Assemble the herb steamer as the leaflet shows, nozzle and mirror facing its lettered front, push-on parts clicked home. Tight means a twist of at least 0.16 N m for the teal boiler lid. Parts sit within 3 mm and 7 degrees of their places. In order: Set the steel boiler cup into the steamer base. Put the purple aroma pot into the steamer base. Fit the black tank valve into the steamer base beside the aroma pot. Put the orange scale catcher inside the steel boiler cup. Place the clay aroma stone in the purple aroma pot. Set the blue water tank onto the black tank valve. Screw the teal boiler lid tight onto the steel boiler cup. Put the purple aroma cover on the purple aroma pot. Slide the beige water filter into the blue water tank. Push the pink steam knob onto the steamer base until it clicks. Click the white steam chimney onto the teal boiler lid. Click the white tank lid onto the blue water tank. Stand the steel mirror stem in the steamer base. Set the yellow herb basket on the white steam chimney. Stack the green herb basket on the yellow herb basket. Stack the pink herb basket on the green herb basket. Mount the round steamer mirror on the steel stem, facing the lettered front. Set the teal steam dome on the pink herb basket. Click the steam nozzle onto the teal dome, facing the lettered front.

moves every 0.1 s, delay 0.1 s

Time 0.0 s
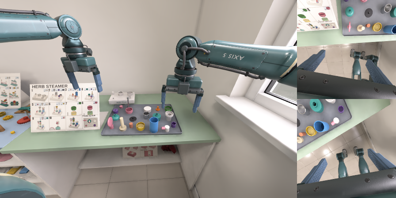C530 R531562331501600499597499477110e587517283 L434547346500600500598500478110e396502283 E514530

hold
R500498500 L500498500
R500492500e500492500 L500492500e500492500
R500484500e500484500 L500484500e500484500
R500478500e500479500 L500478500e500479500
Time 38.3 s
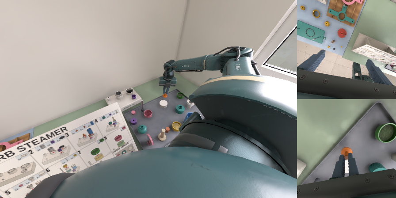C546 R527627387500600500600500497010e576543339 L363540239500600500572500569110e396495172 E457546

R452483503
R452486501
R450486500
R450488499499500500500
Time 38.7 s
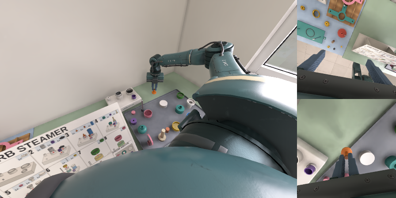C546 R508621388500600501600500497010e566542344 L363540239500600500572500569110e396495172 E457546

R450489498
R450490496
R450490495
R451491494
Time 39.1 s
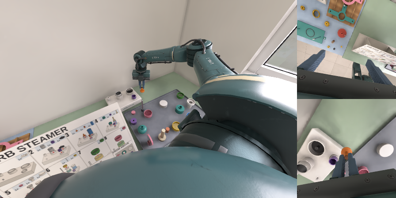C546 R483616387501600500600499497010e544541348 L363540239500600500572500569110e396495172 E457546

R450492494e457497501
R450492493e455497497
R451493493
R453495494
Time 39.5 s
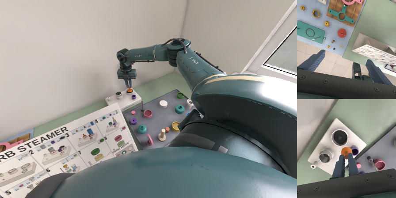C546 R461612384501600500600499497010e524540347 L363541239500600500572500569110e396495172 E457546

R457498495
R466501496
R476502498
R488502499
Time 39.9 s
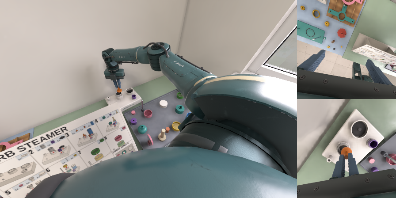C546 R447612382501600500600499497010e511542343 L363540239500600500572500569110e396495172 E457546

R497501500
R500500501
hold
hold
R500506500
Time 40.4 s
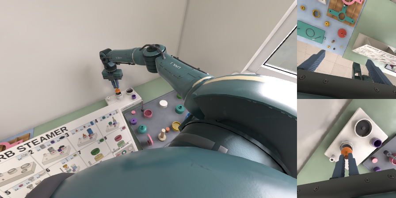C546 R445612382500600500600500497010e507543342 L363540239500600500572500569110e396495172 E457546

R500512500501500500500
R500513500
R500511500
R500512500
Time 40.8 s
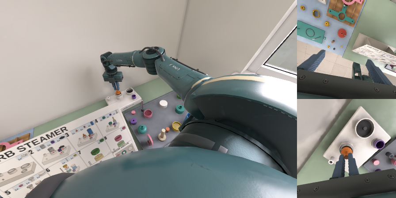C546 R445617382501600501600500497010e506545341 L363540239500600500572500569110e396495172 E457546

R500515500
R500517500
R499515500
R500509500
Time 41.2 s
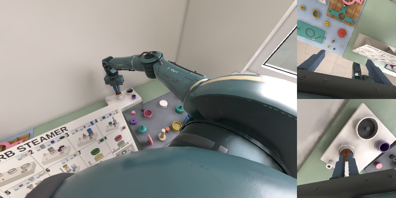C546 R445624382501600501600499497010e504550340 L363540239500600500572500569110e396495172 E457546

hold
R500500500
hold
R500500500500500500512
hold
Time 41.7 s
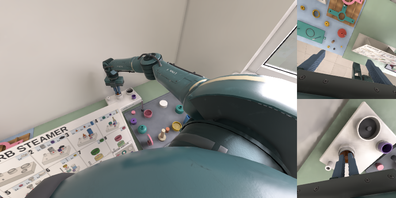C546 R445625382500600501600500497014e504550340 L363540239500600500572500569110e396495172 E457546

hold
hold
hold
hold
hold
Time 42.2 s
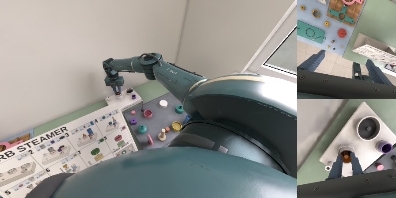C546 R445625382500600501600500497022e504550340 L363540239500600500572500569110e396495172 E457546

R501499500
R505497496
R511494489499501500500
R519493480
R527495472499502500513
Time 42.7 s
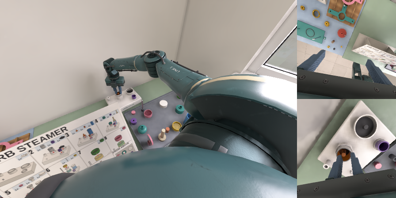C546 R449623379500600500600500496022e514547344 L363540239500600500572500569110e396495172 E457546

R532497467
R535499464500503500500e545485509
R537502464500503500500
R538504465499503500500
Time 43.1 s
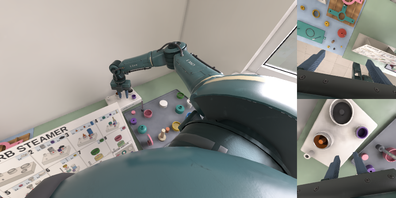C546 R463622364500600501600500493035e534541349 L363540239500600500572500569110e396495172 E457546

R540506467499503500500
R540507468499503500500
R540508469500503499500
R541508470500503499500
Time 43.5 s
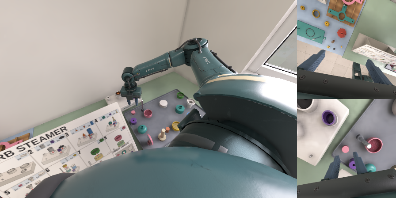C546 R480624350500600500599500488035e551540348 L363540239500600500572500569110e396495172 E457546

R542509470499503500500e537501491
R542510471499503500500
R542510472500503500500
R543510473500503499500
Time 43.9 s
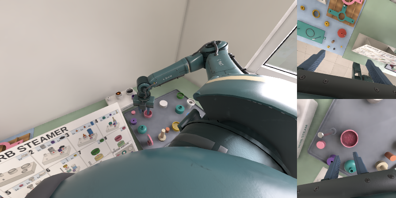C546 R499629337500600500599500484035e569543343 L363541239500600500572500569110e396495172 E457546

R544509474499503499500
R543508475499503500500
R541508475500502500500
R537507477500502499500
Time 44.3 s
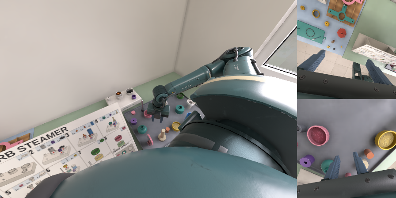C546 R516632327500600500598500479035e582544335 L363541239500600500572500569110e396495172 E457546

R529505482
R520504488500501500500
R511502493
hold
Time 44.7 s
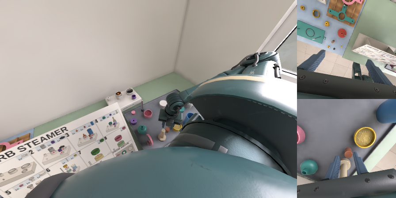C546 R529635318500600500597500477035e594544325 L363541239500600500572500569110e396495172 E457546

hold
hold
R499506501
R498512501
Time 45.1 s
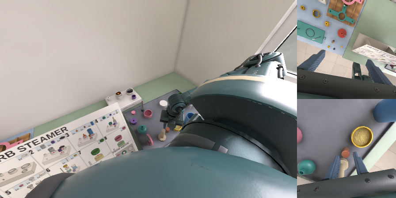C546 R529635318500600500597500477035e594544325 L363541239500600500572500569110e396495172 E457546

R498513501
R499510500
R500505500
hold
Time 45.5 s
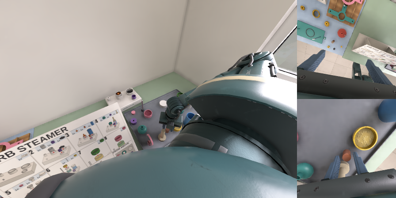C546 R529640318500600500597500477035e592545327 L363541239500600500572500569110e396495172 E457546

R500500500
R500500500500500500483
hold
hold
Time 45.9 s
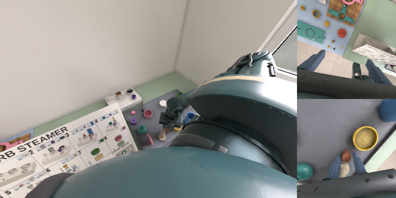C546 R529640318500600500597500477027e591545328 L363541239500600500572500569110e396495172 E457546

hold
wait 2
R497495505
R493490511
R488487522
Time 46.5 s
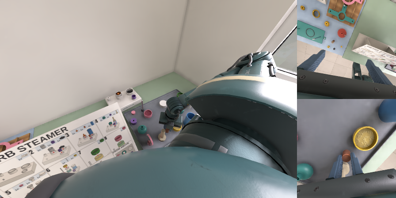C546 R528638320500600500597500477022e591545328 L363541239500600500572500569110e396495172 E457546

R483486533
R479486540
R477485544
R475485545
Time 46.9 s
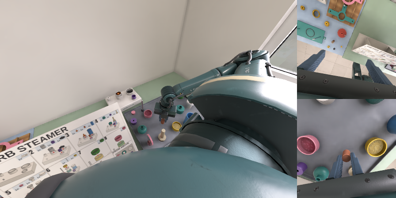C546 R520632334500600500597500477022e586544332 L363541239500600500572500569110e396495172 E457546

R473485546
R472486544
R470486542
R468486540
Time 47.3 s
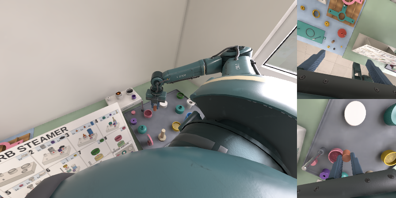C546 R510627352500600500597500477022e577543338 L363541239500600500572500569110e396495172 E457546

R464486538
R461487534
R458488529
R457492525
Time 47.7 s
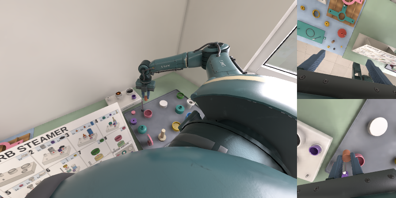C546 R494621369500600499597499477022e561543345 L363541239500600500572500569110e396495172 E457546

R458496521
R466500516
R477502510
R489502505
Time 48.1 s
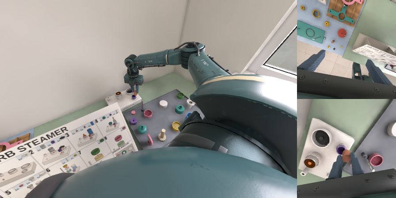C546 R475619378501600500597499477022e540544349 L363541239500600500572500569110e396495172 E457546

hold
R500500501
hold
R500501500
R500506499
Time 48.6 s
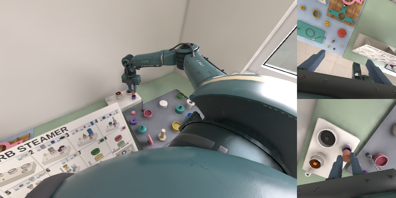C546 R473619379500600500597500477022e538545349 L363541239500600500572500569110e396495172 E457546

R500511499e497501500
R501512499
R500511500
R500516500
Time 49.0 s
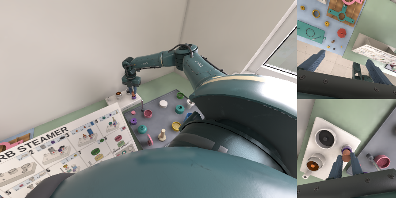C546 R473623379500600500597500477022e538545349 L363541239500600500572500569110e396495172 E457546

R500519500
R500513500
hold
R500502500
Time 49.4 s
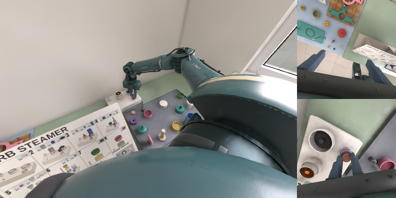C546 R473629379500600500597500477022e536548348 L363541239500600500572500569110e396495172 E457546

hold
R500502500500500500510
R500501500
R500499501
R501492500
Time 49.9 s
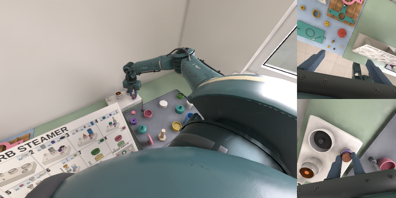C546 R473629379500600500597500477031e536548348 L363541239500600500572500569110e396495172 E457546

R502484499
R510481495
R520482490
R532485484
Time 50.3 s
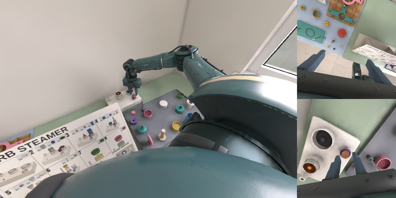C546 R476623378500600501597500477032e543544348 L363541239500600500572500569110e396495172 E457546

R541488479499500500534
R545491477
R545494476500500500500
R546497476
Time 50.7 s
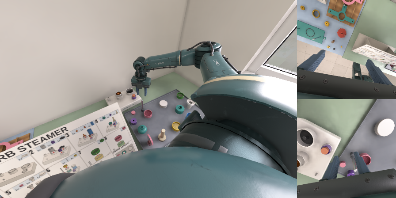C546 R492618370500600500597500477045e560542346 L363541239500600500572500569110e396495172 E457546

R547499475
R547501475
R546502475
R546502475
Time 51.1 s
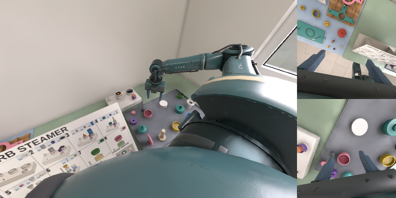C546 R515618357500600500597500477066e586542333 L363541239500600500572500569110e396495172 E457546

R547502475
R546502476e537503458
R546502476e535504454
R547502475e532502450 Le500501501
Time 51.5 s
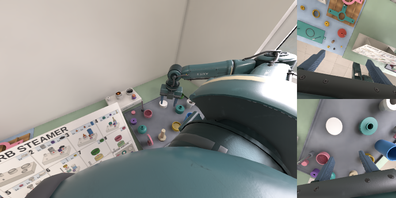C546 R533618348499600500597501477066e599542319 L363540239500600500572500569110e396495172 E457546

R547501475e528497446
R544502477500500499500e522496448
R540504479e516496452
R532505483
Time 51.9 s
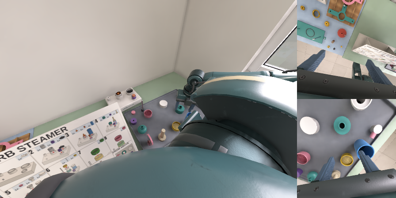C546 R553619337500600500597500477066e612542296 L363540239500600500572500569110e395495172 E457546

R522504488
R512503494
hold
hold
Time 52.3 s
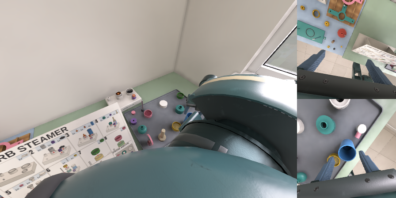C546 R563621331500600500597500477066e615540284 L363541239500600500572500569110e395495172 E457546

hold
R500506500
R500514500
R501519500e499504508
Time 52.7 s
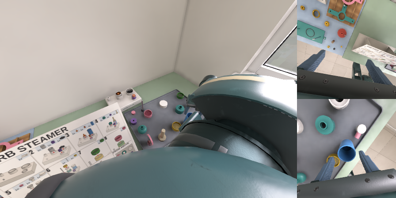C546 R563622331500600500597500477066e615540285 L363541239500600500572500569110e396495172 E457546

R500520501e500505508
R500516500e499503508
R500511500e499501506
R500505500e500500503
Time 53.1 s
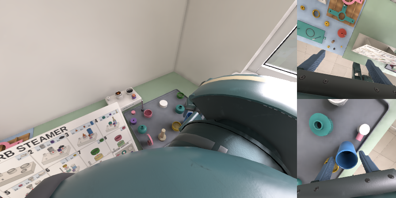C546 R563629331500600500597500477066e614541288 L363540239500600500572500569110e396495172 E457546

Re499502499
hold
R500500500500500500482
hold
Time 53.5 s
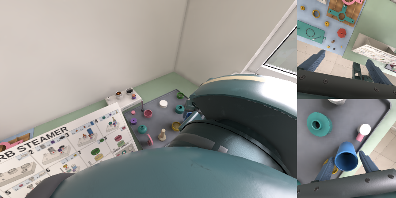C546 R563631331500600500597500477066e614542288 L363540239500600500572500569110e396495172 E457546

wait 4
R500500500500500500495
hold
hold
R496493503
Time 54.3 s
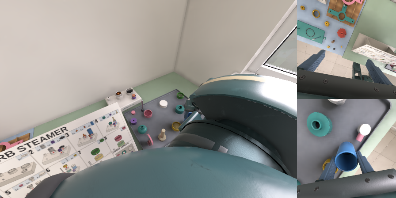C546 R563631331500600500597500477052e614542288 L363540239500600500572500569110e396495172 E457546

R491486506
R482481512
R473478518
R465478523e488506536
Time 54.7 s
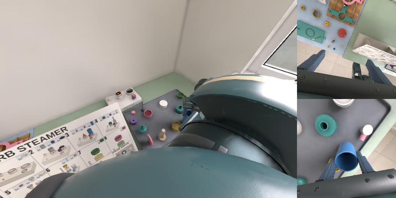C546 R559626334500600500597500477052e613542292 L363540239500600500572500569110e396495172 E457546

R460481525e483506543
R456484527e477502548
R456487527e472499548
R455489528
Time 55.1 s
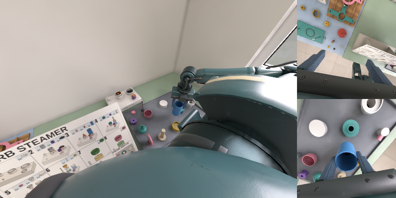C546 R540616347501600500597499477052e602543316 L363540239500600500572500569110e396495172 E457546

R455490528
R455491528
R455491528500500501500
R456492528
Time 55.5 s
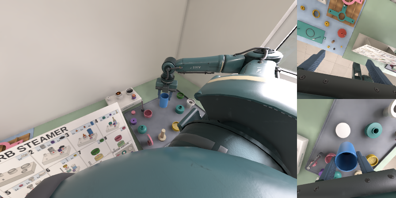C546 R522613358501600500597499477052e589542330 L363540239500600500572500569110e396495172 E457546

R456492529e457493527
R456492529e455492523
R455492529e454492520
R455492528
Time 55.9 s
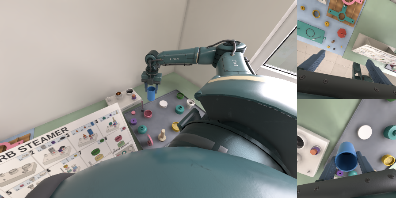C546 R500609372500600499597499477052e564538344 L363541239500600500572500569110e395495172 E457546

R455493528
R455496528
R456498528
R458503527
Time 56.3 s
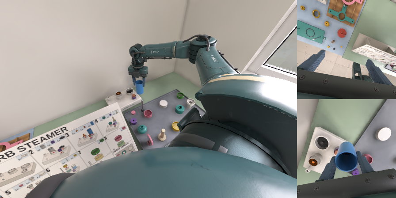C546 R483606383501600499597499477052e547538348 L363540239500600500572500569110e396495172 E457546

R462509524
R471511519
R481511514
R491507508
